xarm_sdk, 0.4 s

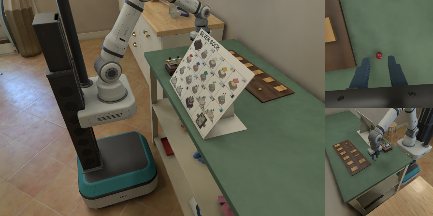R 605 77 895, 1 -11 -99, -100 0 -1, 30. Base. Camera 12 -1033 1506, 23 73 -64, 95 -31 -1
arm.set_servo_cartesian([605.2, 77.2, 894.6, -179.6, -6.4, -89.9])
arm.set_gripper_position(231)
base.move(0.0, 0.0, 0.0)

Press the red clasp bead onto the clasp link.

arm.set_servo_cartesian([604.7, 72.9, 877.1, -179.6, -6.4, -89.9])
arm.set_gripper_position(207)
